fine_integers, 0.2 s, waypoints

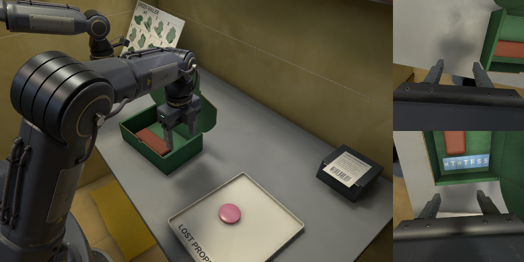R 494 -144 127, 0 0 -100, 100 -1 0, 74. L 484 192 143, 0 0 -100, -1 -100 0, 59. Base. Camera 131 -570 623, 54 54 -65, 70 -71 -1
49377,-14364,12746,-22307,-22062,-41,7363,48427,19190,14256,31383,-87,-5,5947,0,0,0

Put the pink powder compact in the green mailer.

49090,-20439,12876,-22494,-21862,-30,7363,48430,19169,14264,31386,-87,-1,5947,1,-4,-1
